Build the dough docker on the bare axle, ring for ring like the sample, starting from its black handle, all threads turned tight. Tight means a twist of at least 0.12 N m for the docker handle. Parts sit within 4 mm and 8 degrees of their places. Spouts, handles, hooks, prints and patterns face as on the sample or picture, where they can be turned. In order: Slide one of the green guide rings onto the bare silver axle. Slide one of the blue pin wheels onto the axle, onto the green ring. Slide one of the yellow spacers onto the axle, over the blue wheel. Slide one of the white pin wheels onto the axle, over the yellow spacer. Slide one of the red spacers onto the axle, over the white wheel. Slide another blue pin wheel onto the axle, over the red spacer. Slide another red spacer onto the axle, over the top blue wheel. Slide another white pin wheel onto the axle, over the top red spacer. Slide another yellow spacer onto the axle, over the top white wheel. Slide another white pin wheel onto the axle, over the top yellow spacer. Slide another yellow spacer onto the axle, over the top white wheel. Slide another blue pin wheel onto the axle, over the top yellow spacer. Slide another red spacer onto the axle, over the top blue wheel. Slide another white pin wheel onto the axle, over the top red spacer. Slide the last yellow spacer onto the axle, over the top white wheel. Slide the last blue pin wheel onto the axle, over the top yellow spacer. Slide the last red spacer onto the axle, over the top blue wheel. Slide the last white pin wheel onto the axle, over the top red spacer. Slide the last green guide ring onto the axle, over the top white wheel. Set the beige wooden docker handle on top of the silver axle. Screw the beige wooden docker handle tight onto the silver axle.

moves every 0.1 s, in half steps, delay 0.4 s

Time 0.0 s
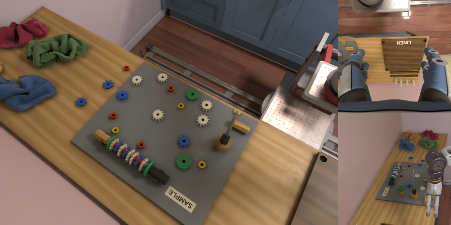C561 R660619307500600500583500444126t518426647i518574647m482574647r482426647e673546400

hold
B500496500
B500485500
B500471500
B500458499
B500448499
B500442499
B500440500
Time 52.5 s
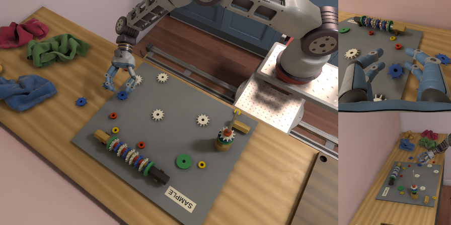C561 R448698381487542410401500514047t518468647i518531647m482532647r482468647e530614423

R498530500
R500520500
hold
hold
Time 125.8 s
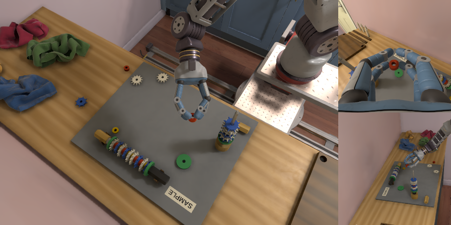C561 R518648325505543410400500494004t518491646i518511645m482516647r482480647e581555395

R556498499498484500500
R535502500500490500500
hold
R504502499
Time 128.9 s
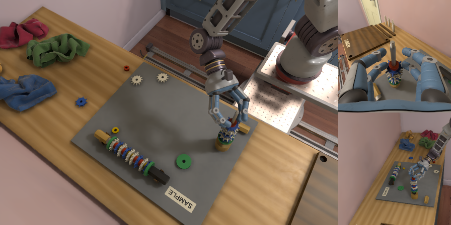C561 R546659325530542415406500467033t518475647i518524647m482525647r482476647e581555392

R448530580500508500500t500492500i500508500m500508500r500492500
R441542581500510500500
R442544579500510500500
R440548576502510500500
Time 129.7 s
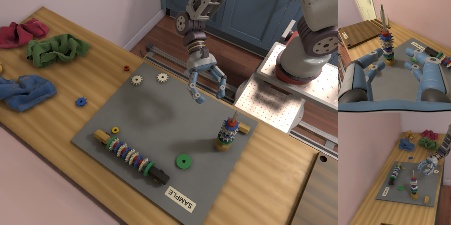C561 R529668354523542412403500475049t518467647i518532647m482532647r482468647e566564408

R440546576502512500500
R440546576500510500500
R440546576500510500500
R440548576502512500500
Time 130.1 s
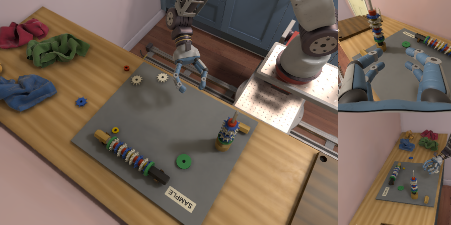C561 R517677368516542411402500482049t518467647i518533647m482533647r482467647e558571416

R443546575502512500500
R449540568500510500500
R456534555500508500500
R468524540500508500500
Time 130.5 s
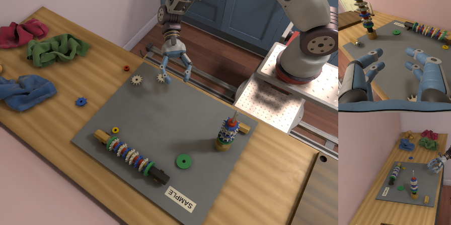C561 R504687385509542410401500490049t518467647i518533647m482533647r482467647e549582427

R482514524
R493506511
hold
hold
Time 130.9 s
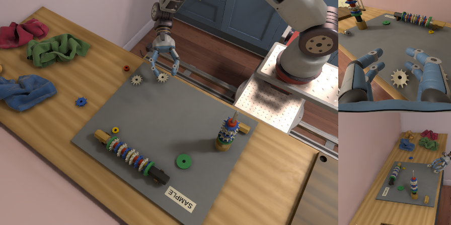C561 R492696400503542409400500497049t518467647i518533647m482533647r482467647e544594436

hold
hold
R498508500502500500500
R498518500504502501500
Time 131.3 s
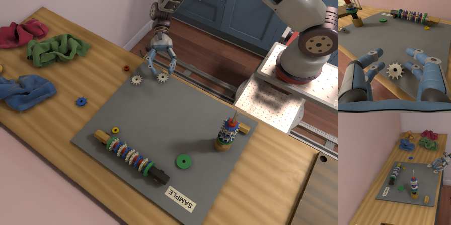C561 R490698403501542409400500499049t518467647i518533647m482533647r482467647e543597438

R500528498504502501500
R500532498504500499500
R499528498
R500518500
hold
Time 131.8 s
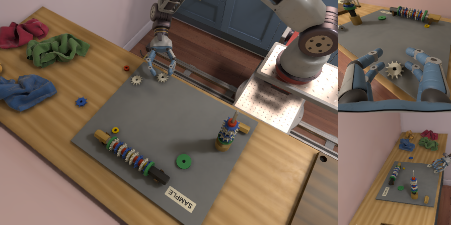C561 R490702403500544410400500500049t518467647i518533647m482533647r482467647e542598438

R500502502
hold
R500502500
Rt500502500i500498500m500498500r500502500
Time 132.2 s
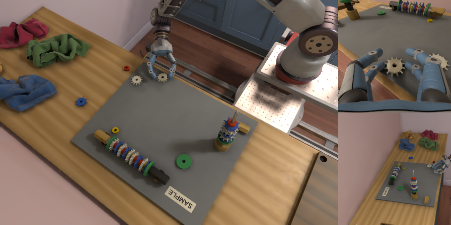C561 R490706403501545411400500500049t518467647i518533647m482533647r482468647e541600438

R500502502498500501500t500506500i500495500m500495500r500505500
R500502502494500501500t500509500i500491500m500491500r500509500
Rt500511500i500489500m500489500r500512500
Rt500506500i500495500m500499500r500512500
Rt500505500i500495500r500501499
Rt500502499i500497499m500494498r500507498
Rt500505498i500493497m500488497r500511496
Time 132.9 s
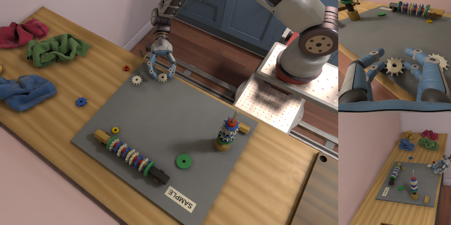C561 R490706403501542409400501500037t518474647i518527647m482528647r482468647e540602439

hold
R500498500t500504498i500494498m500488497r500513497
R500494500m500489498
R500486500
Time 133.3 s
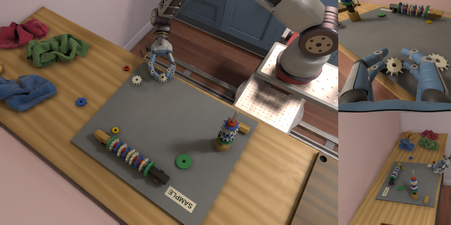C561 R490706403501542409400501500025t518480647i518521647m482528647r482469647e540602439

R500476498t500501500
R506460493
R512444482
R525432465500498500500
